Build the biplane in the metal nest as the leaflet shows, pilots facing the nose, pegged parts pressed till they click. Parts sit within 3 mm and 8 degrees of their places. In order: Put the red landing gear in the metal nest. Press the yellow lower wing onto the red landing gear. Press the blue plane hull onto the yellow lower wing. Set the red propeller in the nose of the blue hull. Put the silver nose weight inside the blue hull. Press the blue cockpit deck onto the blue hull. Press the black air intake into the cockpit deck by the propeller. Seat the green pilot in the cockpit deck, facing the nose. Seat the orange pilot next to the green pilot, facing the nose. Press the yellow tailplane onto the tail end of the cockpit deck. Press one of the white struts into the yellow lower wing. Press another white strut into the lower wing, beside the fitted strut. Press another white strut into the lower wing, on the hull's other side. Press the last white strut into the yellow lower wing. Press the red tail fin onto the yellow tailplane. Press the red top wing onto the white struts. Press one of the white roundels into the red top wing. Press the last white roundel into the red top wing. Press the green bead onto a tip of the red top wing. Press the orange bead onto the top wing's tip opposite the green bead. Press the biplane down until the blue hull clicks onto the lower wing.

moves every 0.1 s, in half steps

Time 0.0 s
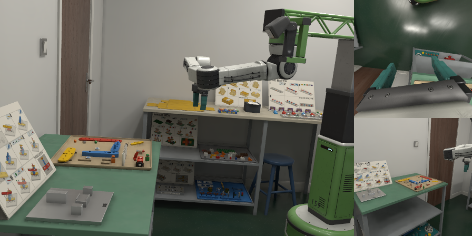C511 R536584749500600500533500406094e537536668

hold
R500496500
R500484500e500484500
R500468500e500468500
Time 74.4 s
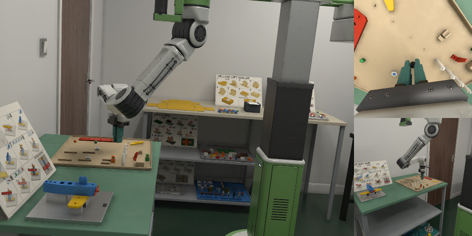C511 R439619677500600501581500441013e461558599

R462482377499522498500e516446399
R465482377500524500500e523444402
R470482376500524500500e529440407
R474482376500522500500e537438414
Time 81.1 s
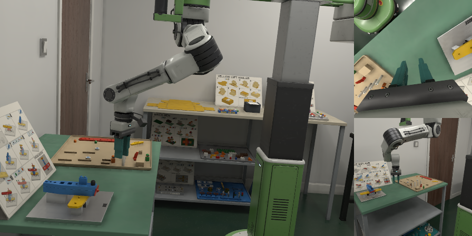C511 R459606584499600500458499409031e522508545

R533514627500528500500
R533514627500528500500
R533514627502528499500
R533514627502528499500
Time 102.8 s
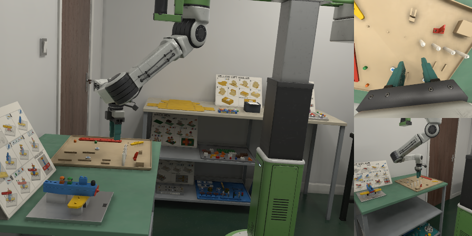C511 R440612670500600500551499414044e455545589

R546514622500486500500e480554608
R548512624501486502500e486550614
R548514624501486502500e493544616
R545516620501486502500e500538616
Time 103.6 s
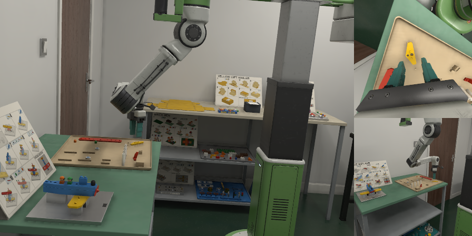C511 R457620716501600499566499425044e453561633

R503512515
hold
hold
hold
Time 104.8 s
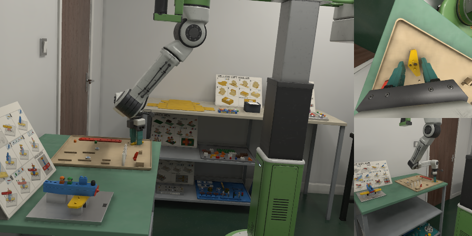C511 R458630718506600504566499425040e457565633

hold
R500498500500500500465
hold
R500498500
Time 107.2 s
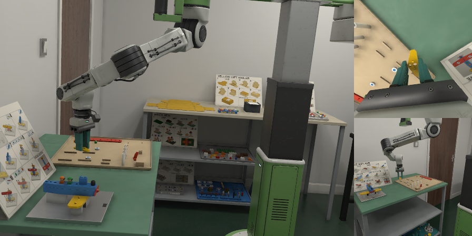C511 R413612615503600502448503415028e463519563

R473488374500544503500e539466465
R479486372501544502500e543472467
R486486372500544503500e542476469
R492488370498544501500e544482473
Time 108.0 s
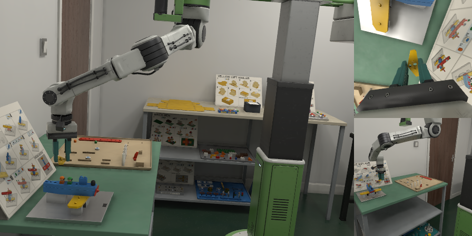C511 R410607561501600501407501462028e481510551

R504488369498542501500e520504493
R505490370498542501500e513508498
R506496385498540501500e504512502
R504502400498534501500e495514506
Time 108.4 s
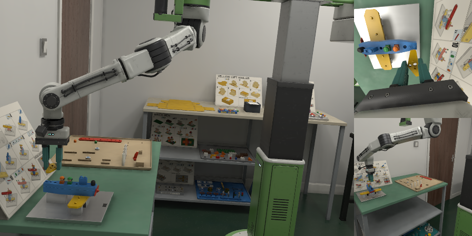C511 R411606535501600500400501490028e484512551

R502510432498524501500
R501512460498514501500
R499510486
R500504497498502501500
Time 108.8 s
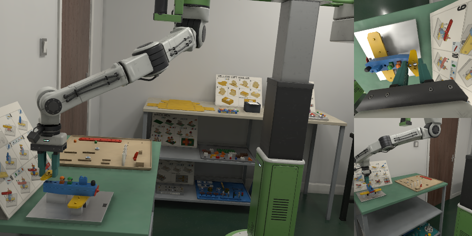C511 R411608527500600500400500499028e482515552

hold
hold
R500500500
R498504501500502500500
R498512504499504498500
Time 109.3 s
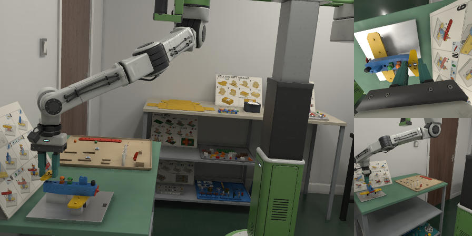C511 R411608527500600499400500500028e482515552

R498518504499504498500
R500518503
R500516500500502500500
R500516500
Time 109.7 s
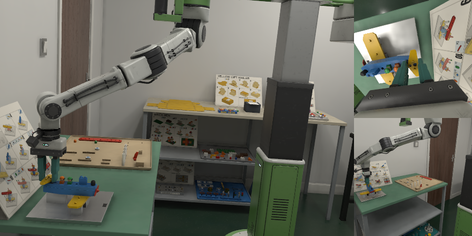C511 R411612527500600499400500502028e480517553

R500514503
R501516502
R501518502
R501518502
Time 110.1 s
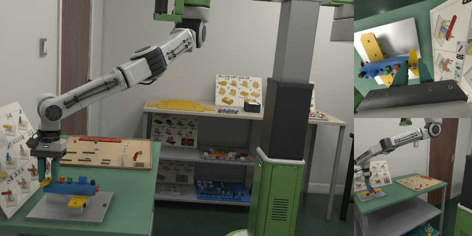C511 R410613527500600499400500502028e480518554

R501518502499500498500
hold
hold
R500510500500498500500
R500502500500498500513
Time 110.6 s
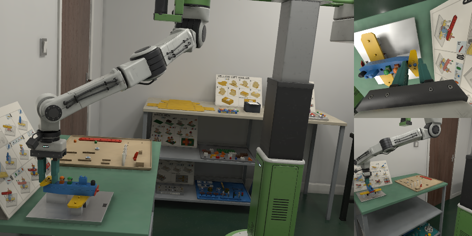C511 R411613527500600499400500502028e480518554

R500500500
R500500500499498498500
hold
hold
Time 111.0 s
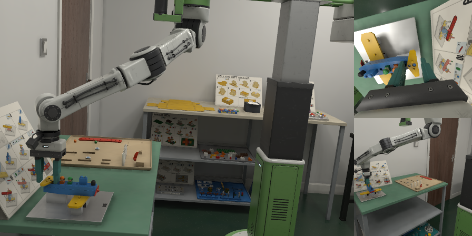C511 R410613528501600499400501501041e480518554

hold
R502498499
R500486500
R502472503
R509452523e528458477
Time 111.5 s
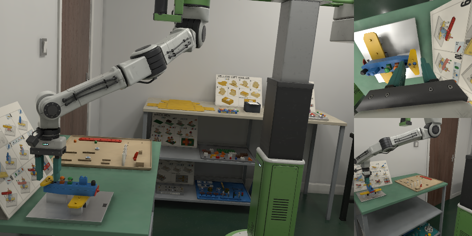C511 R411610528501600499400501500041e481516553

R520444548501500502486e545446470
R533456580501498502500e553450471
R543478604e546462479
R548496618502498499500
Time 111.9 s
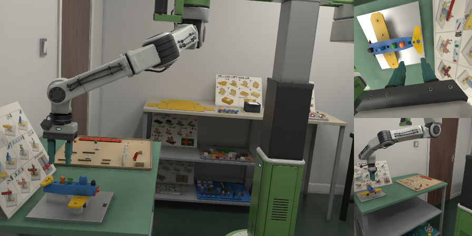C511 R417602543500600498400500500038e491506547

R550504620e539500492
R551510621502498499500e536518496
R550510620502496499500e522518499
R550510620e510512500
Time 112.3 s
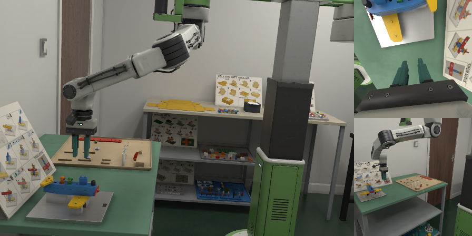C511 R427603567500600499400500498027e498507546

R548508618502498499500e501512502
R548508618503498500500e494516505
R550510617502498499500e485518506
R550510617502498499500
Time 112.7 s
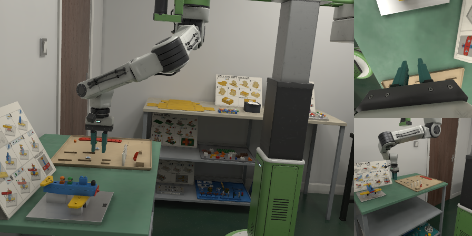C511 R437605592500600499400500496027e496510547

R548508618502498499500
R548508618502498499500
R549510615500498500500
R545516606500498500500
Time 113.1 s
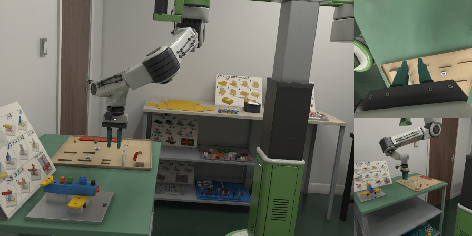C511 R446607614500600500400500495027e489520551

R537518589
R526520560502498499500
R515518534
R505512514
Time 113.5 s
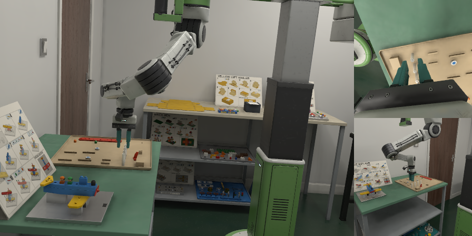C511 R454611630500600500400500493027e484529557

hold
hold
hold
R502512499
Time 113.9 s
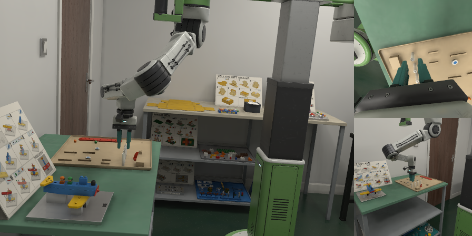C511 R454612631500600501400500493027e484530557

R502526499
R503540500498500501500
R502546499
R500538500
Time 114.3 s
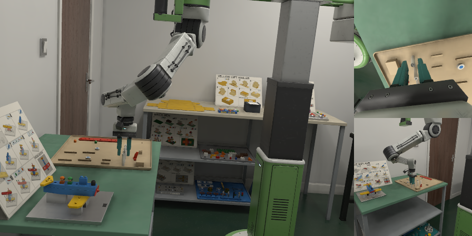C511 R454621631500600500400500493027e485533559

R500524500500500500473
R501512502
hold
hold
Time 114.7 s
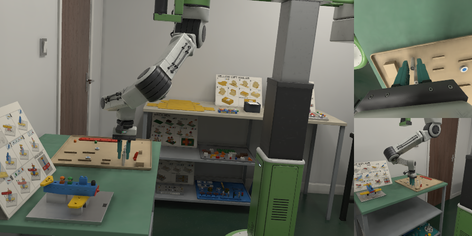C511 R454623631500600500400500493018e485535560

hold
hold
hold
hold
R500496500
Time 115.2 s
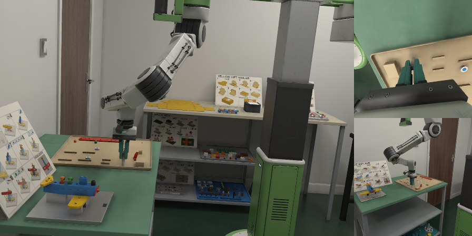C511 R454623631500600500400500493011e485535560

R500486500
R500470497
R500444493
R496422481
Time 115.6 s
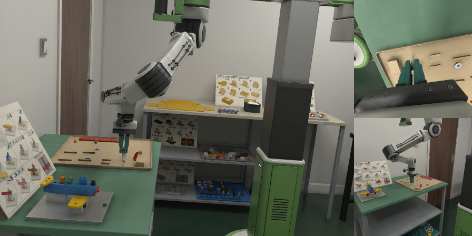C511 R454614630500600500400500493011e485531558

R494416450
R490424418
R487444393500502500500e569414452
R483466381
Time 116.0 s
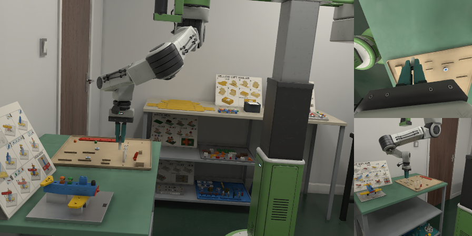C511 R451600612500600500400500494011e493515549

R481480375500502500500
R483486374
R483488374500502500500
R483488374
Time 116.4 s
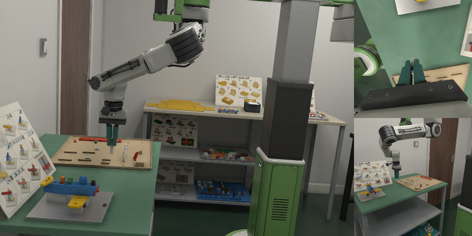C511 R448597585500600500400500495011e507502544

R483488374
R483490374498502501500
R483490374
R483488374500502500500
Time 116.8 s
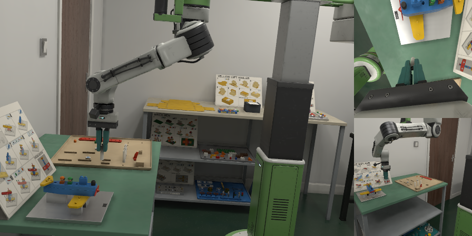C511 R444595559500600500400500496011e515498543

R483488374500502500500e507496500
R484488376e500500500
R482488377498502501500e493506500
R482492377e478514501
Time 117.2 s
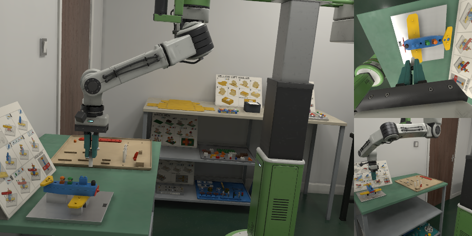C511 R441593532500600500400500498011e515498543

R482508377498502501500e465526503
R483526384498502501500e456540507
R488554412e451556511
R492570441e453558514
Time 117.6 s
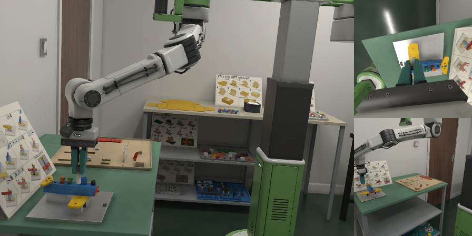C511 R438600511500600501400500498011e506507545

R496562471
R499542491
R500522500
R500508500500502500500
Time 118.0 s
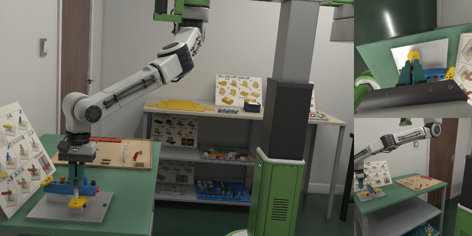C511 R437608508500600500400500499011e502514547

hold
hold
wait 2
R500508503
R500516503499500498500
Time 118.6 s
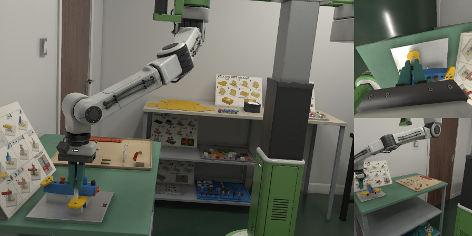C511 R437608508499600500400499499011e501514547

R500518503
R498514501
R500512500
R500514500
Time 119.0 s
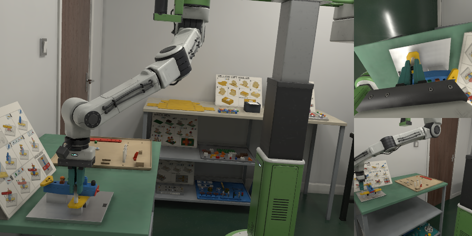C511 R437612509500600500400500499011e500517548

R500516500
R500516500
R501516502
R501516502
hold
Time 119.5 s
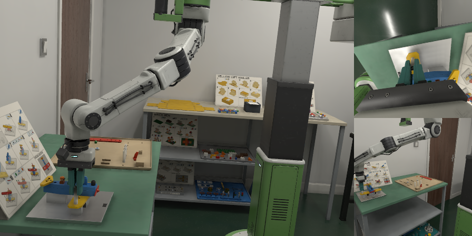C511 R437612508500600500400500499011e499517548

hold
R501508502
R501502502500500500513
R501500502
hold
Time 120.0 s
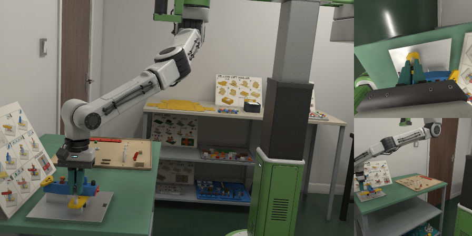C511 R437612509500600500400500499014e499517548

hold
hold
hold
R500496500
R500486500
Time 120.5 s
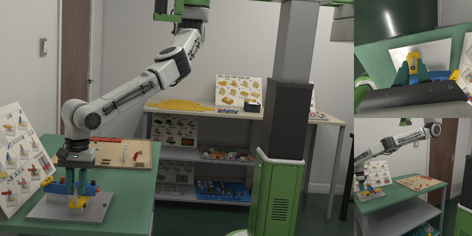C511 R437612509500600500400500499024e500517548

R500470500
R501454502e513462488
R502442513500500500503
R506442550
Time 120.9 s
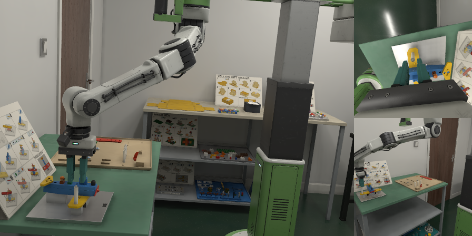C511 R437602511500600500400500499024e503510546

R512454588
R514476615500498500500e546462492
R514496625e531472495
R515508630502498499500e520482498
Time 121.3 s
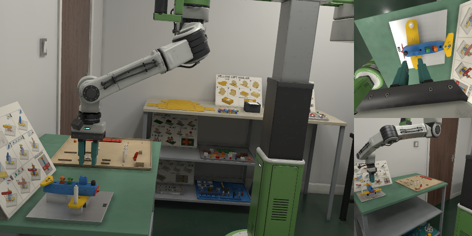C511 R440598535500600499400500498027e512502544

R516512631502498499500e509490499
R517510629e497494500
R518512630502498499500e490500500
R515512630e483506500
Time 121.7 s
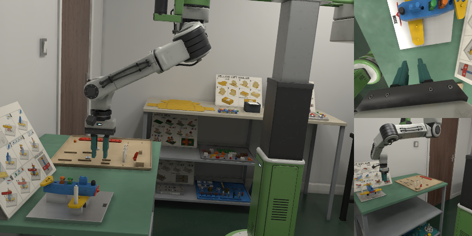C511 R444601562500600499400500497027e513500544

R515512630503498500500e472514503
R515512630e466522505
R517512629500498500500
R517510629
